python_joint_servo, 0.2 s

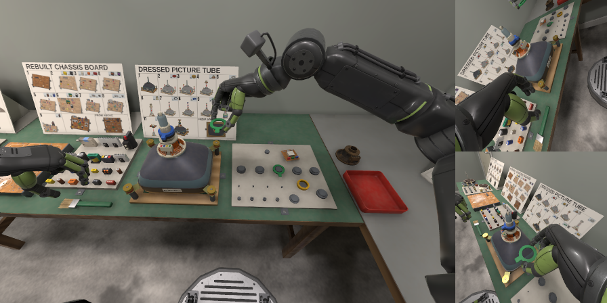R joints 94 33 -74 103 95 -60 46, 446 34 261, -29 41 -87, 82 58 0, 24, tips 15 19 124, 15 72 125, 7 45 62, -11 43 56, -22 42 51. L joints 94 109 -82 123 114 -68 -33, 305 390 169, 1 1 -100, -70 71 0, 41, tips 15 -19 124, 24 -75 125, 7 -75 125, -10 -40 66, -22 -40 59. Torso joints 303. Base. Head 2 47. Camera 100 4 523, 68 2 -73, 3 -100 0
right.servo_j([1.638, 0.577, -1.294, 1.795, 1.662, -1.055, 0.809])
right.gripper.move(0.024)
right.move_thumb(0.015, 0.019, 0.124)
right.move_index(0.015, 0.072, 0.125)
right.move_middle(0.007, 0.045, 0.062)
right.move_ring(-0.011, 0.043, 0.056)
right.move_little(-0.022, 0.042, 0.051)
left.servo_j([1.635, 1.898, -1.426, 2.148, 1.994, -1.193, -0.573])
left.gripper.move(0.041)
left.move_thumb(0.015, -0.019, 0.124)
left.move_index(0.024, -0.075, 0.125)
left.move_middle(0.007, -0.075, 0.125)
left.move_ring(-0.010, -0.040, 0.066)
left.move_little(-0.022, -0.040, 0.059)
torso.move(0.303)
base.move(0.000, 0.000, 0.000)
head.move(0.031, 0.821)

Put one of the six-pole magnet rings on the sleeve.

right.servo_j([1.689, 0.424, -1.316, 1.686, 1.633, -1.050, 0.870])
right.gripper.move(0.009)
right.move_thumb(0.015, 0.030, 0.122)
right.move_index(0.016, 0.061, 0.123)
right.move_ring(-0.011, 0.043, 0.055)
left.servo_j([1.632, 1.900, -1.434, 2.151, 1.991, -1.184, -0.577])
torso.move(0.305)
